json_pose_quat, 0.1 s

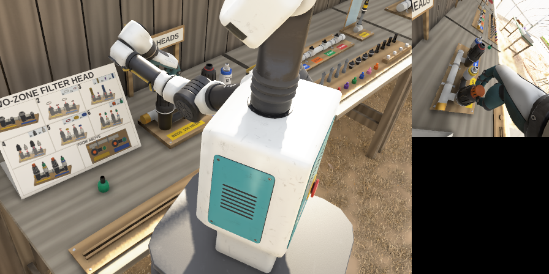R 490 -532 213, 1 0 -100, -57 -82 0, 25, tips 7 27 123, 25 64 125, 7 70 125, -10 43 56, -22 42 51. Base. Camera -120 497 987, 30 -70 -65, -89 -44 6
{"arm": {"position": [0.490, -0.532, 0.213], "rotation": [0.000, 0.955, -0.297, 0.006], "gripper": 0.025, "thumb": [0.007, 0.027, 0.123], "index": [0.025, 0.064, 0.125], "middle": [0.007, 0.070, 0.125], "ring": [-0.010, 0.043, 0.056], "little": [-0.022, 0.042, 0.051]}, "base": [0.000, 0.000, 0.000]}

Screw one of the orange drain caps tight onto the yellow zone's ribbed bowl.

{"arm": {"position": [0.485, -0.532, 0.213], "rotation": [-0.001, 0.942, -0.335, 0.001], "gripper": 0.010, "thumb": [0.022, 0.054, 0.114], "index": [0.022, 0.056, 0.122], "middle": [0.005, 0.057, 0.120], "ring": [-0.011, 0.043, 0.055]}}
